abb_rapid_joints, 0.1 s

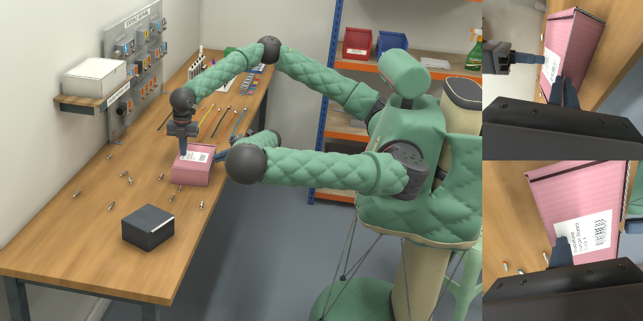R joints 112 21 -112 87 -67 79 -31, 832 8 80, -4 0 -100, -100 -3 4, 0. L joints 104 29 -109 131 29 -92 21, 702 4 69, 90 2 -44, -44 -1 -90, 6. Torso joints 457. Base. Camera 460 1754 990, 8 -88 -46, -99 -12 6
T_ROB_R: MoveAbsJ [111.9,20.7,-112.0,87.3,-67.1,78.9,-31.4], vmax, fine, tool0;
T_ROB_R: g_MoveTo 0.0;
T_ROB_L: MoveAbsJ [104.1,29.2,-109.5,131.0,28.7,-91.9,20.5], vmax, fine, tool0;
T_ROB_L: g_MoveTo 5.7;
Set_torso [456.9];
Set_base [0.0,0.0,0.0];

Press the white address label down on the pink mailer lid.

T_ROB_R: MoveAbsJ [112.1,21.1,-112.4,88.7,-67.2,78.3,-30.7], vmax, fine, tool0;
T_ROB_R: g_MoveTo 0.2;
T_ROB_L: MoveAbsJ [103.6,29.3,-109.8,130.2,28.1,-91.2,20.3], vmax, fine, tool0;
T_ROB_L: g_MoveTo 2.7;
